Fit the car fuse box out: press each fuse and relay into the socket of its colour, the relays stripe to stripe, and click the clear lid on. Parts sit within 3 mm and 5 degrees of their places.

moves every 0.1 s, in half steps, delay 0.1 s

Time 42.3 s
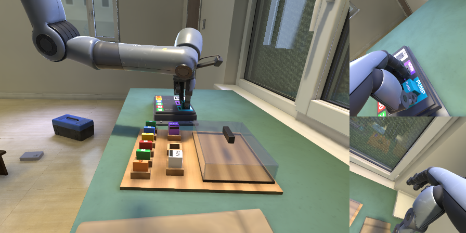C522 R514424315500600501599501487096t517487622i529606624m506607625r482607621e463402237 L510555423502600501513501401021t516472623i525435624m506435624r486457557e423507394

hold
L500526500
L500514500
L500502500
L500498500
L500496498
hold
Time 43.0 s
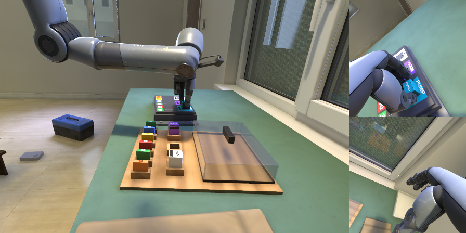C522 R515425316499600500599501487096t517487622i529606624m506607625r482607621e463403237 L510555423501600500513500401021t516472623i525434624m506435624r486457557e423508394

hold
L500496500
hold
Lt505461482i498521492m500521490
Lt502486496i499507498m500508497
L500498498t500501500i500499500m500499500
L500498498t500501500i500499500
Lt500501500i500498500m500499500
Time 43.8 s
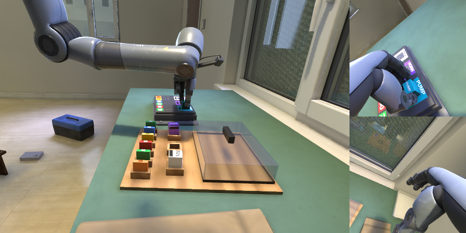C522 R515425316499600500599501487096t517487622i529606624m506607625r482607621e463402237 L510554423501600501513500401025t516474623i525433625m506433625r486457557e423507394

Lt500501500i500498500m500498500
Lt500506500i500495500m500495500r500501501
Lt501508500i501492500m500491499r500501505
Lt501506500i501494500m500494499r500501505
Li500498500m500498500r500501506
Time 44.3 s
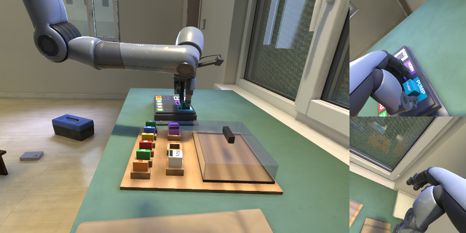C522 R515425316499600500599501487096t517487622i529606624m506607625r482607621e463402237 L511554423501600500513500401039t517481623i526425625m506425624r487459560e423507394

Lr500501505
Lr500501504
Lt500499501
L500496500
L498488498t500499500
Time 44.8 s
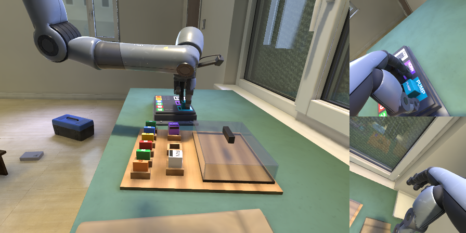C522 R515425316499600500599501487096t517487622i529606624m506607625r482607621e463402237 L510554423501600500513500401040t517482624i526425625m506425625r487460566e423507394

L497470490500502500500
L497458476500506500500
L495468458500520500500
L491484445500532502500
L490494437500536502500e467502508
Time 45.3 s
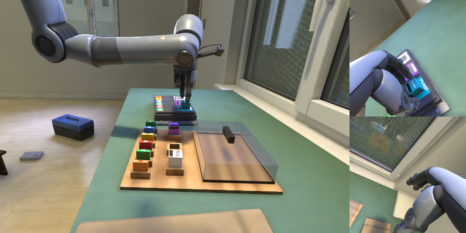C522 R515425316499600500599501487096t517487622i529606624m506607625r482607621e463402237 L510547416501600500502500400040t517481623i526425625m506425625r487460566e419508393

L492498436500538500500e467500512
L493502438500538500500e469498510
L493502438500538500500
L490500437498538500500
L490500437498538500500
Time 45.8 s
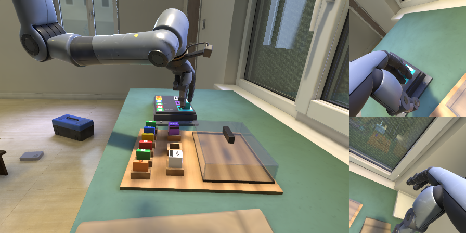C522 R515425316499600500599501487096t517487622i529606624m506607625r482607621e463402237 L508546397501600500463500407040t517481623i526425625m506425625r487460566e411508396

L493500438500536500500
L493500438500536500500
L492500436498538500500e490496517
L493500438500538500500
L491500439500538500500
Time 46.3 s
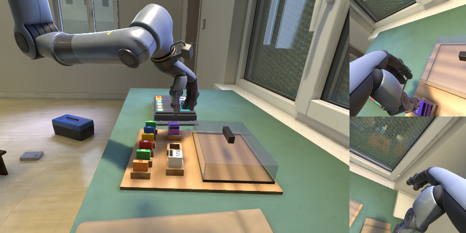C522 R515425316499600500599501487096t517487622i529606624m506607625r482607621e463403237 L506546380501600500432501426040t517481623i526425625m506425625r487460566e407507399

L491500439500538500500
L490500437498536500500
L493500438498536500500
L493500438500538500500
L493500438500538500500e514496514
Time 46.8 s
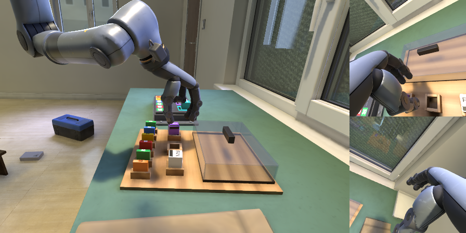C522 R515425316499600500599501487096t517487622i529606624m506607625r482607621e463403237 L504546364500600500412500452040t517481623i526425625m506425625r487460566e407506402

L493500438500538500500e516496514
L491500439500538500500e517496510
L491504439498536500500e517498508
L493512442498534500500
L495524460500528500500
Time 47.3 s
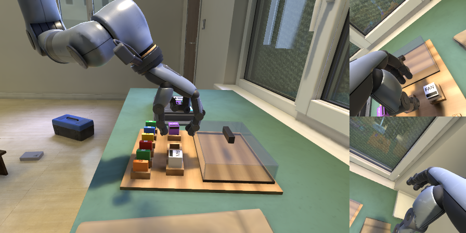C522 R515425316499600500599501487096t517487622i529606624m506607625r482607621e463403237 L503547347500600500401500486040t517481623i526425625m506425625r487460566e412505404

L498530480500518500500
L497522492
hold
hold
hold
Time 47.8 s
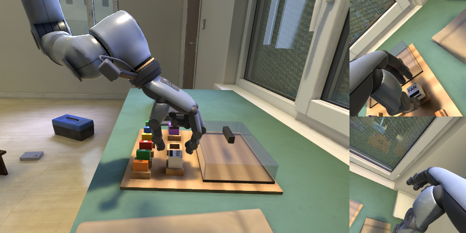C522 R515425316499600500599501487096t517487622i529606624m506607625r482607621e463403237 L502552343500600500400500497040t517481623i526425625m506425625r487460566e413505405

L502516500
L504532500
L502530500
L500520500
L500510500
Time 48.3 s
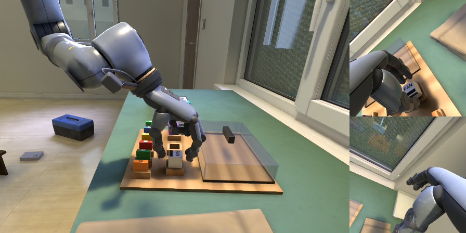C522 R515425316499600500599501487096t517487622i529606624m506607625r482607621e463403237 L503558343500600500400500497040t517481623i526425625m506425625r487460566e413505404

hold
L500500500
hold
Lt500498500i500503500m500503500
Lt500495500i499506500m500505500
Lm500505500
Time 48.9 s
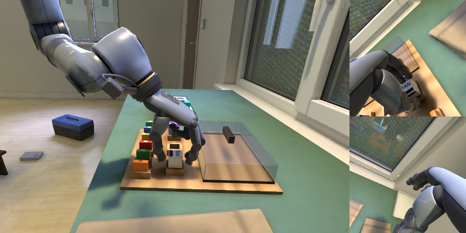C522 R515425316499600500599501487096t517487622i529606624m506607625r482607621e463403237 L503559343500600500400500497035t517479623i526428625m506428625r487460566e413505404

Lt500496500i499506500m500505500
Lt500497500i499506500m500505500
Lt500496500i499506500m500505500
Lt500496500i500501500m500503500
Lt501490498i500506498m500505498
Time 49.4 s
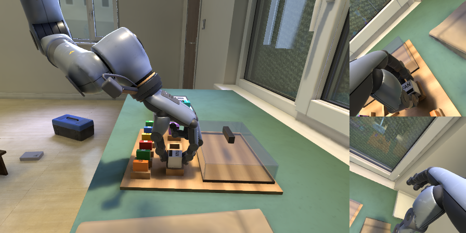C522 R515425316499600500599501487096t517487622i529606624m506607625r482607621e463403237 L503558343500600500400500497025t517475624i525434625m506433625r487460566e413505404

Lt503470489i499516494m500514493r500499498
Lt506454476i498526489m500523488r500500497
Lt507451472i498528488m500525487r500500497
Lt508451472i498529487m500526487r500500497
Lr500500497
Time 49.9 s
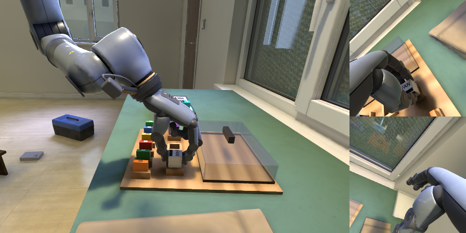C522 R515425316499600500599501487096t517487622i529606624m506607625r482607621e463403237 L503559343500600500400500497021t516472623i525435625m506434624r487460563e413505404

Lr500500497
Lm500527486r500500497
L500496500
L500476500r500499498
L500452504
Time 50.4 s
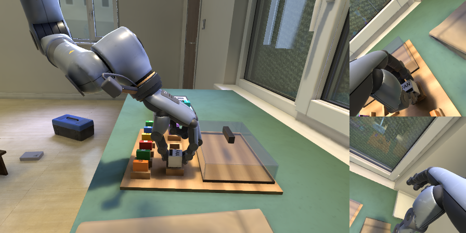C522 R515425316499600500599501487096t517487622i529606624m506607625r482607621e463403237 L503556343500600500400500497021t516472623i525435625m506434624r487459558e413505404

L500432518e502492518
L501426538500498500500r500499499e500488530
L504448568
L505476594500498500500
L504494604500496502500
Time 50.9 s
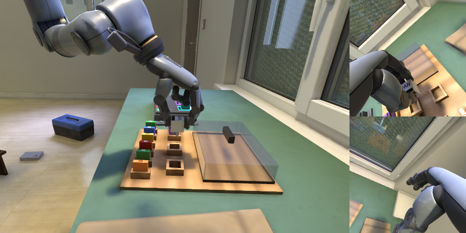C522 R515425316499600501599501487096t517487622i529606624m506607625r482607621e463403237 L503542360500600500400500495021t516472623i525435625m506434624r487458557e409501414

L504500604
L504500602500498500500
L504500602500496500500e470456550
L504500604500496500500e473454547
L506502604500496500500e475456541
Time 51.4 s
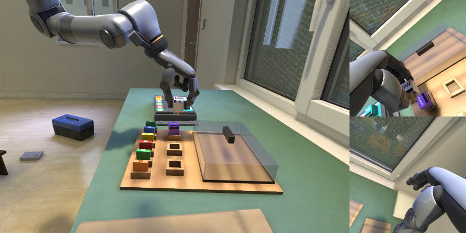C522 R515425316499600501599501487096t517487622i529606624m506607625r482607621e463402237 L504542386500600499400500492021t516472623i525435625m506434624r487458557e400490428

L506502604502496500500e476458537
L504500604502496500500
L504502604500496500500
L504502602500496500500
L504500604500496500500
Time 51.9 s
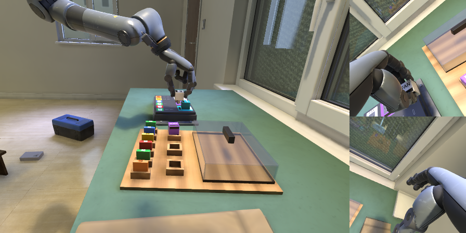C522 R515425316499600501599501487096t517487622i529606624m506607625r482607621e463402237 L505542415500600499401500489021t516472623i525435625m506434624r487458557e395478437

L504500604500496500500
L504502604502496500500
L504502604
L504500600500498500500
L503502592500496500500
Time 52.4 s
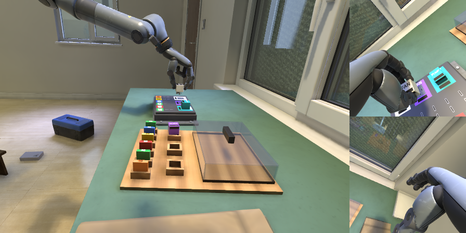C522 R515425316499600500599501487096t517487622i529606624m506607625r482607621e463402237 L506542444500600499401500486021t516472623i525435625m506434624r487458557e396467444

L502508568
L503512542
L502514520
L498514504
L498510498
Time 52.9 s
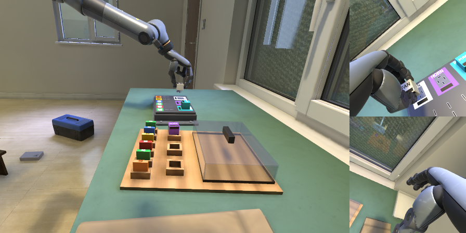C522 R515425316499600500599501487096t517487622i529606624m506607625r482607621e463402237 L506545454500600499401500485021t516472623i525435625m506434624r487458557e398465445

hold
hold
hold
L508506501498502500500
L515514504t510452471r500499499e523496505
L510516503e519500504
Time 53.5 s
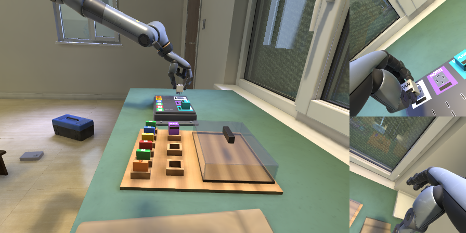C522 R515425316499600500599501487096t517487622i529606624m506607625r482607621e463402237 L507546454500600498401500486021t516472623i525435625m506434624r487458557e401465446

L504516500e508508499
L500512500e504510496
L498508500e502508496
L498508500
L500510500
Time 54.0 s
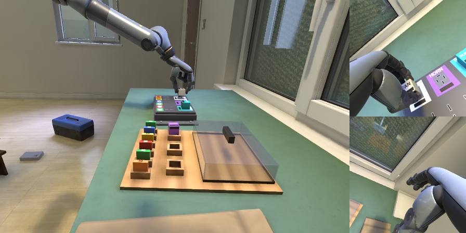C522 R515425316499600500599501487096t517487622i529606624m506607625r482607621e463402237 L508550455500600498401500486021t519472623i525435625m506435624r486457556e402467445

L500510500
L498512500t507451472m500525487
L498512500
hold
hold
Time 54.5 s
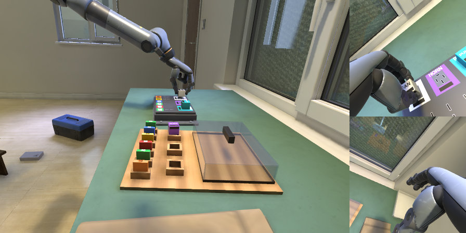C522 R514425316499600501599501487096t517487622i529606624m506607625r482607621e463402237 L508551455500600499401500486021t519472623i525435625m506436624r486457556e403467445

L498504500
L498498500
L498494500
L498492500
L500492500
hold
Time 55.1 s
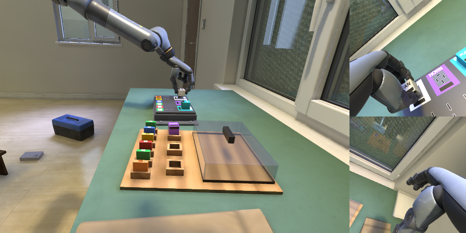C522 R515425316499600500599501487096t517487622i529606624m506607625r482607621e463402237 L508550455500600498401500486021t519472623i525435625m506435624r486457556e402466445

Lt506451472
hold
hold
hold
L498498498500504502500
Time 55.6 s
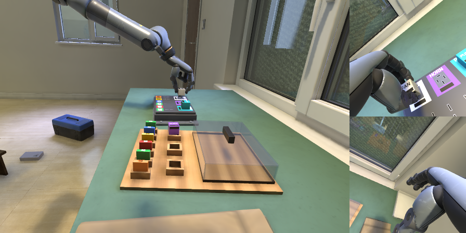C522 R515425316499600500599501487096t517487622i529606624m506607625r482607621e463402237 L508550455500600498401500486021t517472623i525435625m506435624r486457556e402466445

L496500500500508502500
L498502500
L500506500
L500506500
L500508500
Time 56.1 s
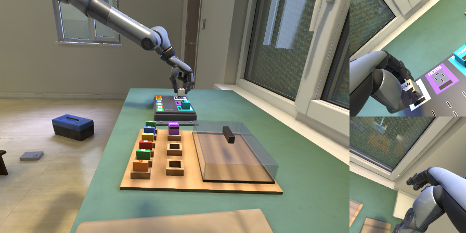C522 R515425316499600500599501487096t517487622i529606624m506607625r482607621e463402237 L508550455499600498401499489021t517472623i525435625m506435624r486457556e403465446

L500510500
L498510498
L498508498
hold
hold
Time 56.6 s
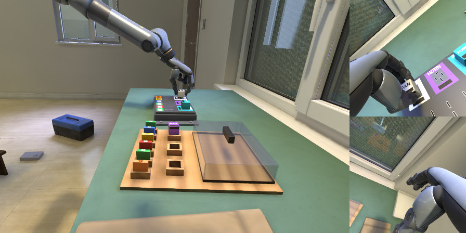C522 R515425316499600501599501487096t517487622i529606624m506607625r482607621e463402237 L508551455499600499401499489021t517472623i525435625m506435624r486457556e404466446

L498518500
L498528500
L498532498
L496538500
L496538502
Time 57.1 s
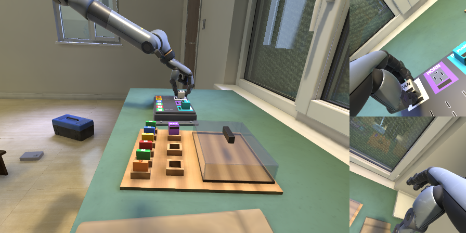C522 R514424315500600501599501487096t517487622i529606624m506607625r482607621e463402237 L508553455500600499401500489021t517472623i525435624m506435624r486457556e404468445

hold
L496528500
L496524500
L496512500
L496500500
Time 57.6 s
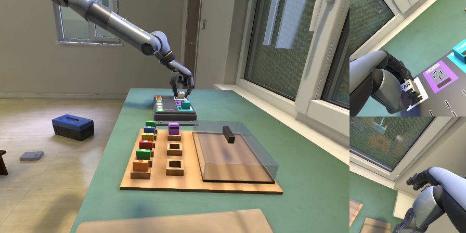C522 R514425315499600501599501487096t517487622i529606624m506607625r482607621e463403237 L508554455500600499401499489021t517473623i525436624m506435624r486457556e404467445

L498496500
L498494498
hold
hold
hold
R498500498 L498494500t505461483i498522492m500520491
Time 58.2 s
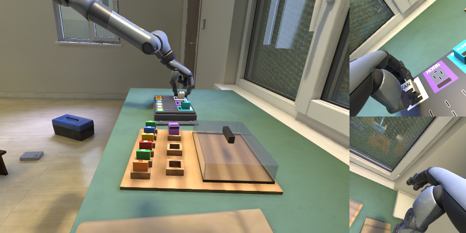C522 R515425316499600500599501487096t517487622i529606624m506607625r482607621e463402237 L508553455499600498401499489021t517473623i525435625m506435624r486457556e404467445

Lt501485496i499508498m500507497
L498496498t500501500i500499500m500499500
L498496498t500501500
Lt500501500i500499500m500499500
Lt500502499i500499499m500499499
Lt500506499i500496499m500496499r500501502
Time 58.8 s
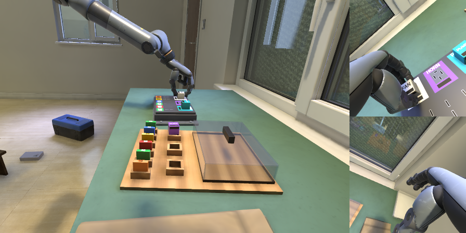C522 R515425316499600500599501487096t517487622i529606624m506607625r482607621e463402237 L508553455499600498401499489027t517475623i525432625m506432625r486457556e403467445

Lt500508500i501490499m500491499r500501505
Lt500505501i501491500m500492500r500501505
Li500497501m500497501r500501505
Lr500501505
Li500502500r500501504
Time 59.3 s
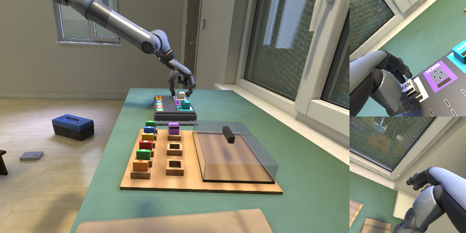C522 R515425316499600500599501487096t517487622i529606624m506607625r482607621e463402237 L508553455499600498401499489041t516482624i526424625m506424625r487459564e403466445

L500498500t500499500m500501500r500501503
L500494500
L500490498
L498476484
L496464464
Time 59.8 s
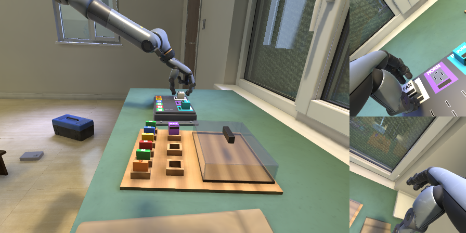C522 R515425316499600500599501487096t517487622i529606624m506607625r482607621e463402237 L508550454499600498401499489040t517482624i526425625m506425625r487460566e402465446

L492472434
L489488407500498500500
L490494395
L489496393502498500500
L490498395502496498500
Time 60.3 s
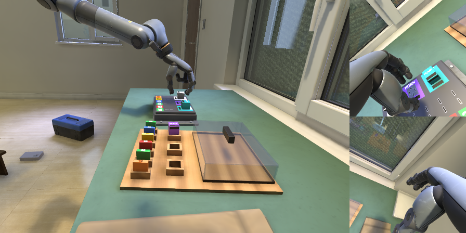C522 R515425316499600500599501487096t517487622i529606624m506607625r482607621e463402237 L505546430499600499401499488040t517482624i526425625m506425625r487460566e395474439

L490500395
L489500393500498500500e498544466
L487500393500496500500e502542466
L488498395
L490500396500498500500
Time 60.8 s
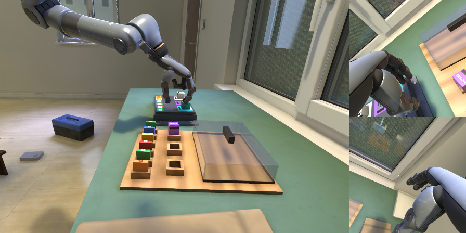C522 R515425316499600500599501487096t517487622i529606624m506607625r482607621e463403237 L502546400500600500401500484040t517482624i526425625m506425625r487460566e395488429

L490504400500498500500
L489512411
L493524440
L497532474
L499522492
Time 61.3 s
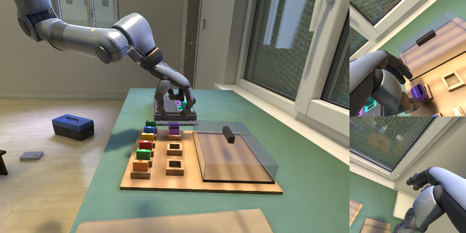C522 R515425316499600500599501487096t517487622i529606624m506607625r482607621e463403237 L501551381500600501401500483040t517482624i526425625m506425625r487460566e397496418

hold
hold
L498500502500498500500
hold
L500500500
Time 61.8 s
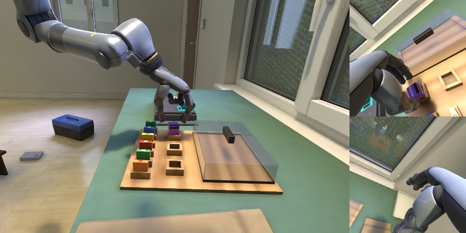C522 R515425316499600500599501487096t517487622i529606624m506607625r482607621e463403237 L500552381500600500402500482040t517482624i526425625m506425625r487460566e397497418

hold
L502504500
L504510502
L504520500
L502526500
L500524500
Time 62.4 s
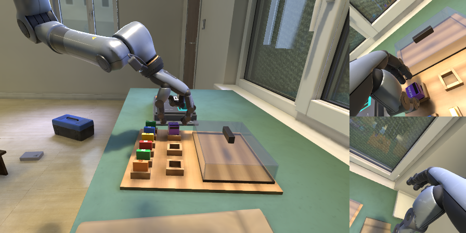C522 R515425316499600500599501487096t517487622i529606624m506607625r482607621e463403237 L501556381499600500402500482040t517482624i526425625m506425625r487460566e397497417

L500518500
hold
L500502500
hold
hold
Lt500497500i500502500m500503500
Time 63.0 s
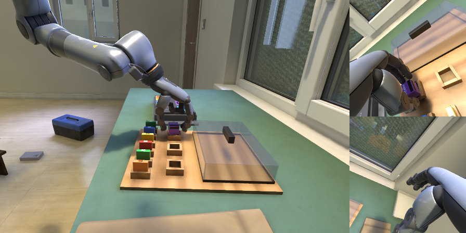C522 R515425316499600500599501487096t517487622i529606624m506607625r482607621e463403237 L501558381500600500402500482040t517482624i526425625m506425625r487460566e397498416

Lt500495500i500505500m500506500
hold
Lt500496500i500505500m500506500
Lt500496500i500504500m500506500
Lt500496500i500504500m500506500
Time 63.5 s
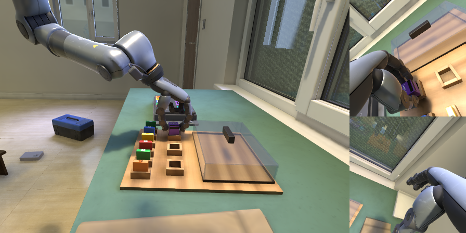C522 R515425316499600500599501487096t517487622i529606624m506607625r482607621e463403237 L501558381500600500402500482027t517476624i525432625m506433625r487460566e397498416

Lt500499500i500505500m500501499
Lt500501500i500505500m500500499
Lt501489498i500504499m500507498
Lt503468488i499513495m500517493r500500498
Lt507452476i498522491m500525488r500500497
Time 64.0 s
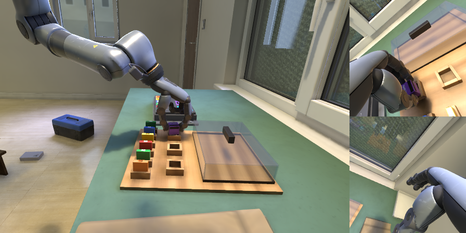C522 R515425316499600500599501487096t517487622i529606624m506607625r482607621e463403237 L501558381500600500402500482022t517474623i525435624m506435625r487460566e397498416

Lt508450471i498525489m500527485r500500497
Lt508450472i498526489m500528485r500500497
Li498527489r500500497
Lr500500497
Lt508451471r500500497
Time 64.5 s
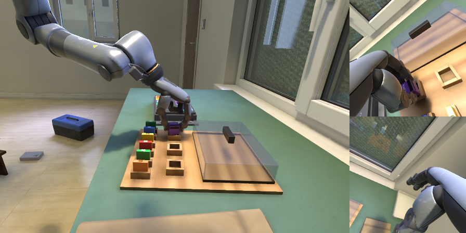C522 R515425316499600500599501487096t517487622i529606624m506607625r482607621e463403237 L501558381500600500402500482021t516472623i525435624m506435625r487460561e397498416

hold
L500496500r500499498
L500474500e501492512
L500454502500504500500e503486522
L498448504500516500500i498527488r500499499e504476536
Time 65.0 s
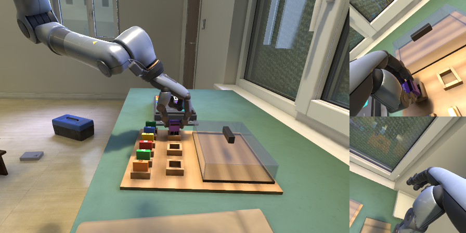C522 R515425316499600500599501487096t517487622i529606624m506607625r482607621e463402237 L501553381500600500401500484021t516472623i525435625m506435625r487459558e398496418

L499450508500530500500
L502456520500536500500
L504466532500536500500
L505478540498536500500
L505486546498536502500
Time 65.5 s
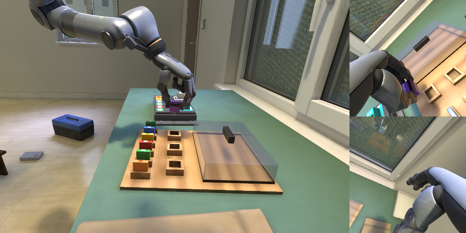C522 R515425316499600500599501487096t517487622i529606624m506607625r482607621e463402237 L502542389500600500402500519021t516472623i525435624m506435625r487458557e400482435

L506492548500536500500
L506500550500536500500
L506502552500536502500
L506500552500536500500
L506500550498536500500
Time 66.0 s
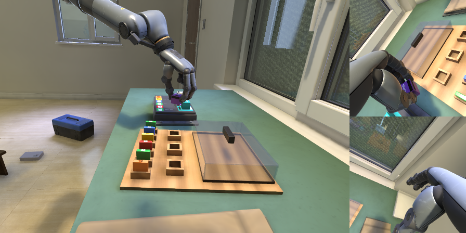C522 R515425316499600500599501487096t517487622i529606624m506607625r482607621e463402237 L504542401500600500413500549021t516472623i525435625m506435625r487458557e409458449

L506502550498534502500
L508502551502532502500e563408509
L508500551502530500500e534462500
L506500548500532502500e506506499
L505500546500536502500
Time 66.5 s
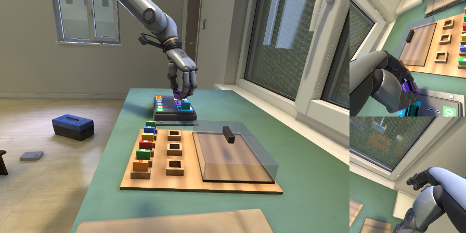C522 R515425316499600500599501487096t517487622i529606624m506607625r482607621e463403237 L506542416499600501435499576021t516472623i525435624m506435625r487458557e422442452

L506498548500538500500
L508498547500538500500
L508502547500538502500
L510500547500536500500
L508500547500536500500t510451472r500499499
